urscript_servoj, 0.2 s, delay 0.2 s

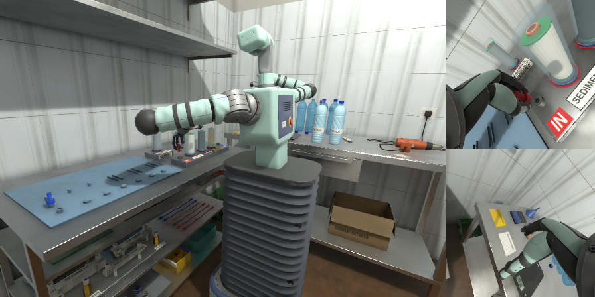R joints 110 139 -80 135 -140 118 -145, 270 -506 313, 0 0 -100, 50 -87 1, 81, tips 13 -10 103, 18 89 104, 3 90 105. L joints 68 55 -67 127 69 -96 107, 448 108 90, 0 0 -100, -98 17 0, 16, tips 13 -24 104, 20 -52 105, 6 -53 105. Torso joints 254. Base. Camera -303 924 393, 49 -83 -26, -86 -51 3
servoj([1.9139, 2.4246, -1.4038, 2.3625, -2.4448, 2.0662, -2.5311]) # right
rq_move(0) # right
set_thumb([0.013, -0.010, 0.103]) # right
set_index([0.018, 0.089, 0.104]) # right
set_middle([0.003, 0.090, 0.105]) # right
servoj([1.1791, 0.9662, -1.1748, 2.2163, 1.2000, -1.6696, 1.8623]) # left
rq_move(205) # left
set_thumb([0.013, -0.024, 0.104]) # left
set_index([0.020, -0.052, 0.105]) # left
set_middle([0.006, -0.053, 0.105]) # left
set_torso([0.254])
set_base([0.000, 0.000, 0.0000])

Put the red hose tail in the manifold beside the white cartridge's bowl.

servoj([1.9146, 2.4250, -1.4049, 2.3618, -2.4441, 2.0652, -2.5314]) # right
servoj([1.1708, 0.9335, -1.1864, 2.2005, 1.1729, -1.6688, 1.8656]) # left
rq_move(253) # left
set_thumb([0.014, -0.040, 0.099]) # left
set_index([0.019, -0.045, 0.103]) # left
set_middle([0.005, -0.047, 0.103]) # left
